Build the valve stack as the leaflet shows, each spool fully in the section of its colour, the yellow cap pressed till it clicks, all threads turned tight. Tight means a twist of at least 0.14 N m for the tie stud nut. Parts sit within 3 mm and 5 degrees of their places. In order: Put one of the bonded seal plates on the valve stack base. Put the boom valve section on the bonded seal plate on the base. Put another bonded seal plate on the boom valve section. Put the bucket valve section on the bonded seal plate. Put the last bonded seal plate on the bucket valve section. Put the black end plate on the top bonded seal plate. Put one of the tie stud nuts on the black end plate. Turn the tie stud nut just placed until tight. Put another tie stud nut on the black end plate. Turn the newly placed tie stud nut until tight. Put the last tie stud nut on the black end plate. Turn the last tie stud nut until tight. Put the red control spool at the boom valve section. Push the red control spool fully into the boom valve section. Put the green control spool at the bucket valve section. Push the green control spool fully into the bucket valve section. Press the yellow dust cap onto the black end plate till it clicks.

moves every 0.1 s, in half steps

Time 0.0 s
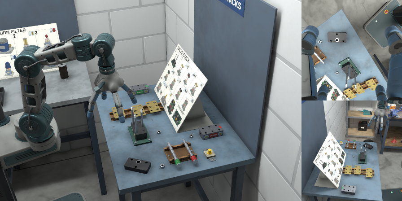C533 R452693544500600500455500589161t500407658i593500658m500593658r407500658e382643551

Rt500501500i499500500m500499500r501500500
R501502502t500512500i488500500m500488500r512500500
R502504509
R504502509t500511499i489500499m500489499r511500499
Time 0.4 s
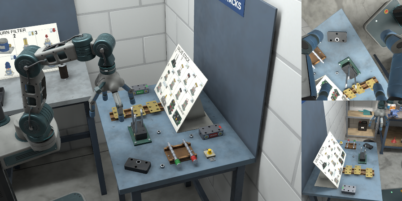C533 R453694545500600500455500589146t500418658i583500658m500583658r417500658e382643551

R503500505t500511499i490500499m500490499r510500499
Rt500512500i489500500m500489500r511500500
Rt500512500i488500500m500488500r512500500
Rt500513500i488500500m500488500r512500500
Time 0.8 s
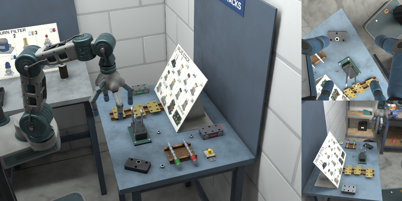C533 R453694545500600500455500589118t500433657i570500658m500570658r430500658e383643551

Rt500512500i488500500m500488500r512500500
Rt500505500i490500500m500490500r510500500
Rt500503500i495500500m500495500r505500500 B503500499
Rt500502500 B513500495
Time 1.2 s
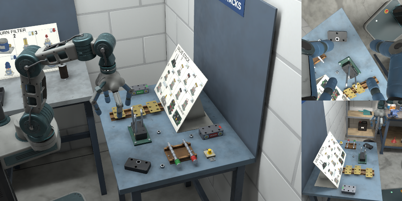C533 R453693545500600500455500589100t500441657i560500658m500560658r440500658e383643551

Rt500509499i490500499m500490499r510500499 B527500488
Rt500503500i495500500m500495500r505500500 B540499482
Rt500498500i499500500m500499500r501500500 B551499478
Ri503500500m500503500r497500500 B557499476
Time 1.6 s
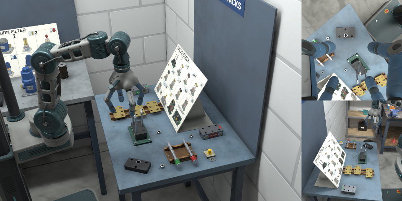C533 R468693547500600500460500592092t500444657i555500657m500555657r445500657e396643556

Ri503500500m500503500r497500500 B558499476
R500500500 B556499476
B549499480
B538499484
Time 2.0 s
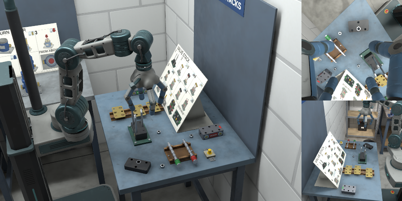C533 R486694548500600500465500594096t500442657i557500657m500557657r443500657e416643562

B525500490
hold
hold
hold
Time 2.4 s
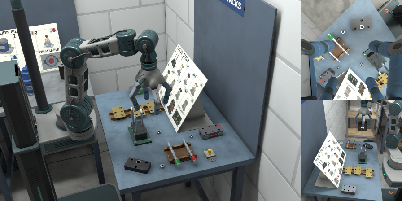C533 R490693548500600500467500594096t500442657i557500657m500557657r443500657e422643564

hold
hold
hold
hold
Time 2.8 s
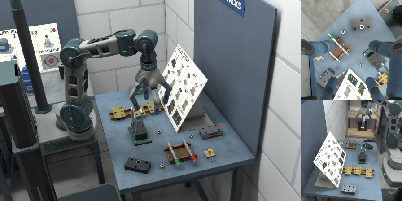C533 R490693548500600500467500594096t500442657i557500657m500557657r443500657e421643564

hold
R501500504500504500500
R500502508500510500500
R500504515500516500500
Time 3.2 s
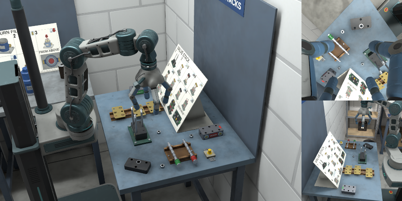C533 R490694549500600500472500596096t500442657i557500657m500557657r443500657e421643564

R499506518500522500500
R498506524500528500500
R498508529500534500500
R497510534500540500500
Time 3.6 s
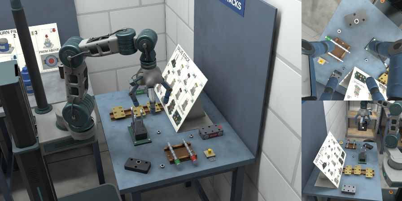C533 R490695554500600500494500600096t500442657i557500657m500557657r443500657e420643566

R496512538500546500500e489500503
R493512542500550500500e487500501
R491512541500556500500e488498505
R490514545500560500500e487498509
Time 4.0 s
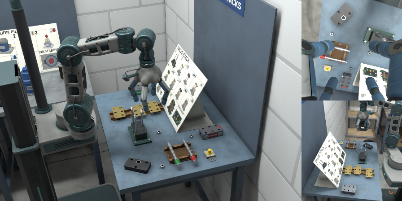C533 R488698563500600500532500595096t500442657i557500657m500557657r443500657e417642567

R489514549500562500500e486500507
R485516548500564500500e484500506
R483516547500566500500e484500504
R483518547502566501500e485500502
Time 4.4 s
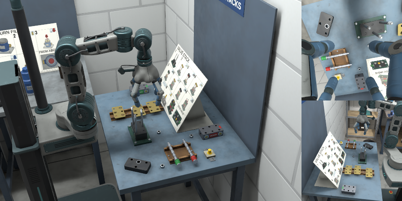C533 R485702573500600499572500570096t500442657i557500657m500557657r443500657e414642568

R482518545502568501500e485500502
R478520542502568501500e485502500
R476522541500566500500e484502498
R477520537500564500500e486502498
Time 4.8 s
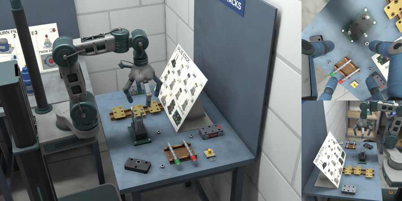C533 R481707582500600499596500528096t500442657i557500657m500557657r443500657e410643568

R479518534502562501500e486502496
R479520532502560501500
R478518529502556501500
R479516525500550500500
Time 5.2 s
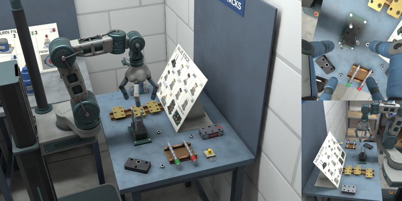C533 R477710588500600500599500490096t500442657i557500657m500557657r443500657e408643567

R482516522500546500500
R483516518502540501500
R486512515502534501500
R489510511500528500500
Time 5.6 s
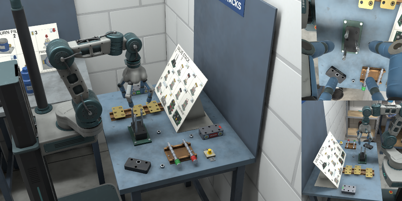C533 R473714592500600500591500458096t500442657i557500657m500557657r443500657e406644567

R491508510500522500500e500498492
R492506506500514500500
R496502501502508501500
hold
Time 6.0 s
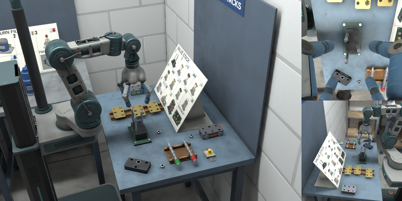C533 R472715594500600500587500450096t500442657i557500657m500557657r443500657e405644565

hold
hold
R489502532505500497500t500505500i495500500m500495500r505500500
R480508565510500492500t500508500i488500499m500488499r512500499
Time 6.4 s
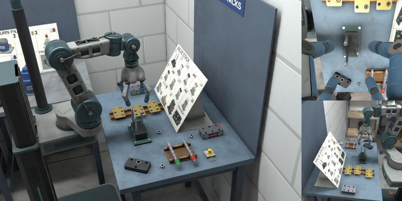C533 R471715598502600502586500450091t500445657i555500657m500555657r445500657e405644565

R475526586515500490500t500504500i496500500m500496500r504500500
R475544593518500488500t500510499i485500498m500485498r515500498
R476558595520500489500t500499500i503500500m500503500r497500500
R481566592520500489500
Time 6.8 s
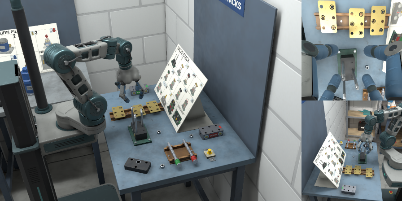C533 R466725617510599514586498449078t500451657i547500657m500547657r453500657e406646561

R487574586520500487500e540490496
R491580580520498487500e548478515
R497584565518498488500e544478537
R505578551517500490500e536486549
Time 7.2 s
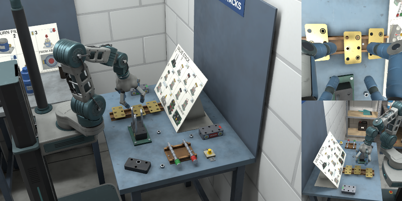C533 R465739632517595524586497449086t500448657i552500657m500552657r448500657e416643565

R505550528512500493500
hold
R502500501
hold
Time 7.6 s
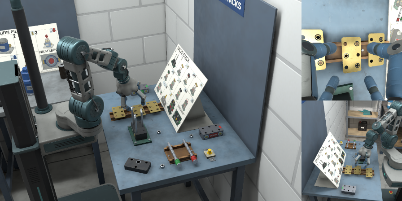C533 R466746635520593529586497449086t500448657i552500657m500552657r448500657e418642569

hold
hold
R512520518482500512500
R522542533464500526500
R525556538457498530500
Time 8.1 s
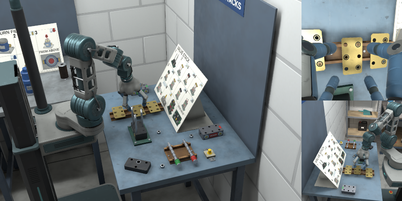C533 R468750638512598518586499449086t500448657i552500657m500552657r448500657e427643580

R517556523462498525500
R504544507478500513500
R501534502t500505500i495500500m500495500r505500500
R500518500
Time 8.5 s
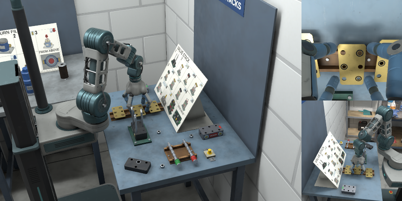C533 R469760641500600500587500450084t500449657i552500657m500552657r448500657e439646597

R501506498500500500500t500505500
R500500500t500501500i501500500m500500501r504500500
Rt500502500i496500500m500496500
Rt500505499i491500499m500491499r507500499
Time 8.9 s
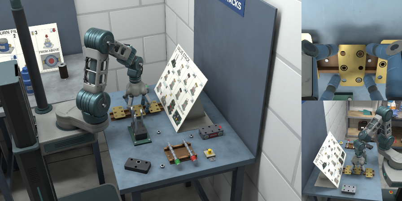C533 R469760641500600500587500450077t500452657i549500657m500549657r453500657e439646598

hold
Rt500506499i491500499m500491498r508500499
Rt500506499i491500498m500491498r509500498
Rt500507499i491500498m500491498r510500498
Rt500506499i490500498m500490498r510500498
R500500500t500507499i489500498m500489498r512500498
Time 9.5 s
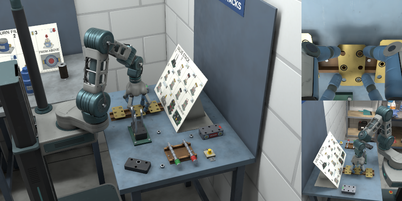C533 R470760641500600500587500450066t500458656i543500657m500543656r457500656e439646597

R500476500t500508498i487500497m500488497r513500497
R499446498t500509498i486500497m500486497r514500497
R501418490
R501402482
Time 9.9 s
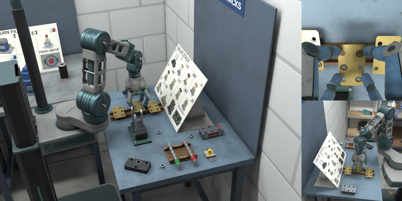C533 R469750640500600500587500450066t500458657i543500657m500542657r457500657e435644591

R503398468
R502404453
R503416435
R505428421
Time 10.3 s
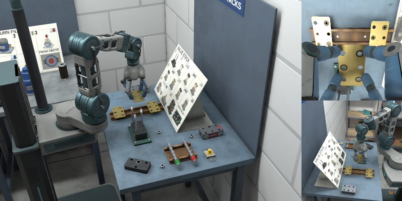C533 R470732633500600500587500450066t500458657i543500657m500542657r457500657e426642578

R504444408
R504458400
R505478396
R505494398
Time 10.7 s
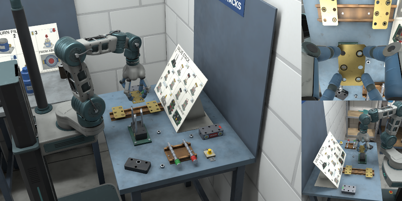C533 R471721610500600501587500450066t500458657i543500657m500542657r457500657e414643567

R505512414
R503522436
R503520466
hold
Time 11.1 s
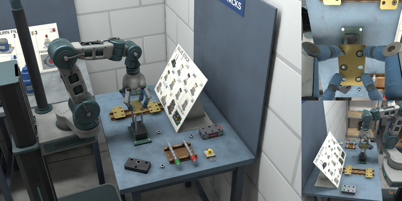C533 R471724597500600500587500450066t500458657i543500657m500542657r457500657e408643565

R500500500
hold
hold
hold
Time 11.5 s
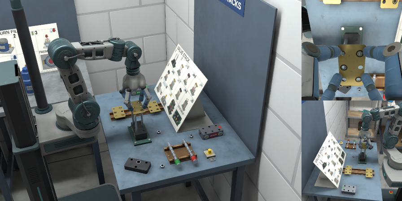C533 R471724596500600500587500450066t500458657i543500657m500542657r457500657e408643565

R500508500
R500514500
R500516500
R500514500
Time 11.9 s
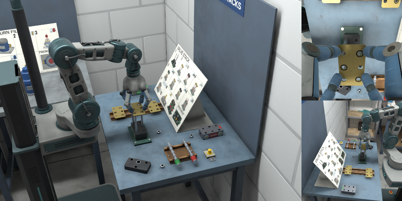C533 R471727596500600500587500450066t500458657i543500657m500542657r457500657e409643566

R500512500
R500514500
R500522500
R500532500
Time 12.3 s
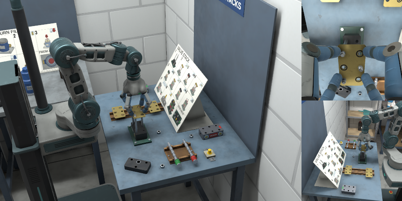C533 R471731596500600500587500450066t500458657i543500657m500542657r457500657e410643566

R500550500
R500566500
R500572500
R500570500
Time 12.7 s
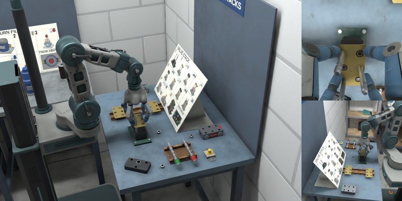C533 R471745596499600500587500450066t500458657i543500657m500542657r457500657e415642569

R500558500
R500542500e527504507
R500522500
hold
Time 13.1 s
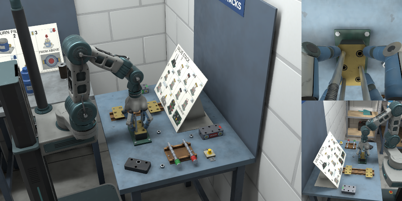C533 R471753596500600500587500450066t500458657i543500657m500542657r457500657e421643571

hold
hold
hold
R500500500t500507499i488500497m500488497r512500497
Rt500502500i495500499m500496499r505500499
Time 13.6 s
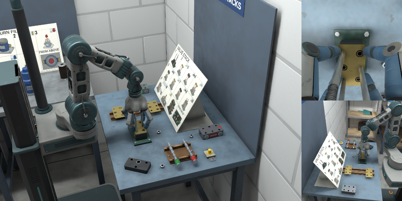C533 R471753596500600500587500450066t500458657i543500657m500542657r457500657e421643571

Rt500495500i504500500m500504500r496500500
Rt500493500i507500500m500507500r493500500
Rt500492500i508500500m500508500r493500500
Rt500496500i505500500m500505500
